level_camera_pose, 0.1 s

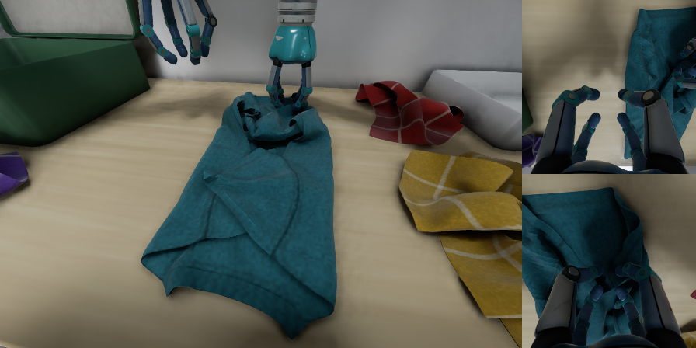R 57 149 392, 0 100 0, 58 0 -81, 29, tips 0 -21 123, 21 0 123, 0 21 123, -22 0 123. L -122 57 367, 2 100 8, 81 -7 59, 40, tips 0 26 123, 26 0 123, 0 -27 123, -26 0 123. Base. Head 5 42. Camera 982, 0 67 74, 100 0 0
R514537348500600500558500419029t500500500i500500500m500500500r500500500 L470514342502600508581493559040t500500500i500500500m500500500r500500500 B500500500 E500500

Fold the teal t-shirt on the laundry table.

R514539348500600500558500418030 E500499
